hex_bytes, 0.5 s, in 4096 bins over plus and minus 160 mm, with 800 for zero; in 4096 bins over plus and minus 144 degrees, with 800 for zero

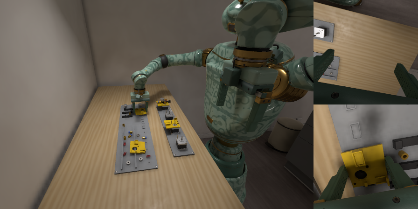R -97 471 810, 0 100 1, -97 0 -23, 67. L 198 188 319, 0 100 0, 17 0 -99, 110. Base. Camera 495, 1 47 88, 100 -1 0

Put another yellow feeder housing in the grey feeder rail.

90866A5018047FF92A7DD800800800800800800000800800800
